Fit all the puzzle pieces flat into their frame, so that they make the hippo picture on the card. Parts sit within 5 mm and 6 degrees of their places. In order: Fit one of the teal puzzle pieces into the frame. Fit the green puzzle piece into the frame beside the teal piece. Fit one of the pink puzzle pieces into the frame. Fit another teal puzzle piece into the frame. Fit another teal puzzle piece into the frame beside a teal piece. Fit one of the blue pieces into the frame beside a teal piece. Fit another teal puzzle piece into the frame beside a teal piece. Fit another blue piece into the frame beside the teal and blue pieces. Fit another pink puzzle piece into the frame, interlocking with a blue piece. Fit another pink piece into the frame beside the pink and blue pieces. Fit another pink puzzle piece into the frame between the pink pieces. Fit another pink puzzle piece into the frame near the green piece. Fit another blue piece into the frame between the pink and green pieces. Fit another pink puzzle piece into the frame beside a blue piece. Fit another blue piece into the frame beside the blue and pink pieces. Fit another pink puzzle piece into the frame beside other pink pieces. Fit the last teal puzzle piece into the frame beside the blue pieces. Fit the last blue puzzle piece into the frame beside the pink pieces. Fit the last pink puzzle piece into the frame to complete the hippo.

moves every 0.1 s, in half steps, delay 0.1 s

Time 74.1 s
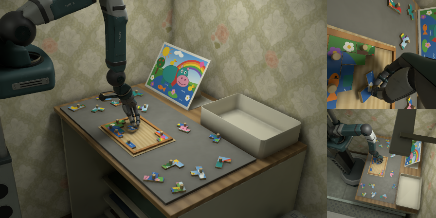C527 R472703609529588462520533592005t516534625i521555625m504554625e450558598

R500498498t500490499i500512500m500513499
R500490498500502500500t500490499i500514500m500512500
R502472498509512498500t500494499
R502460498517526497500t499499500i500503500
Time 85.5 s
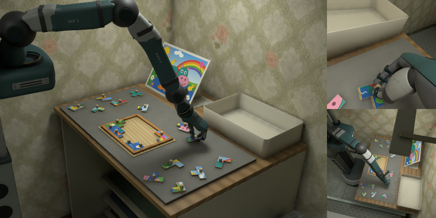C527 R536705588492591541588526460004t515535624i522555626m504553625e468575567

R499500506500498500500
hold
hold
hold
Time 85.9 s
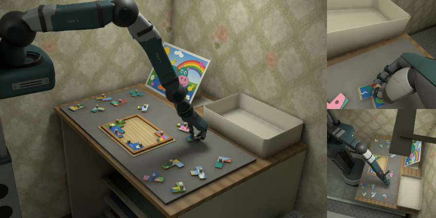C527 R535705589492591541589526461004t515535624i522555626m504553625e468575567

R500500500501500496500t501502500i500498500
Rt499500500i500499500m500499500
R498500500500500498500t500498500i500502500m500502500
Rt500496500i500504500m500505500
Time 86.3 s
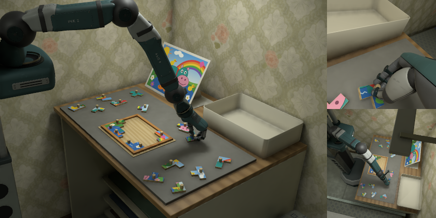C527 R535705589493591541589524461005t515534625i522556627m504553626e468575567

R500496500t500490500i500513499m500515500
R500488500t500490500i499513499m500514500
R500474500497494495500t500495500i499508499m500510500
R500462500491484492500m500503500
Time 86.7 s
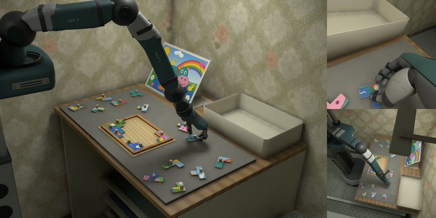C527 R535703589494591541589523462027t515525625i521567625m504566625e467574567

R499468504481464486500
R498480508470444479500
R498494510464438478500
R496504509463440482500
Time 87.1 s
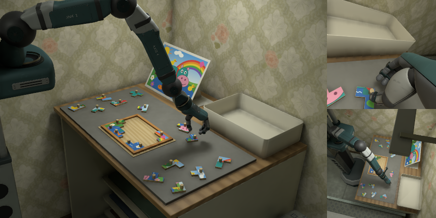C527 R535697589496597522599507490027t515525625i521568625m504568625e466568568

R498514508468452489500
R499522506479468493500
R499516504488484498500
hold
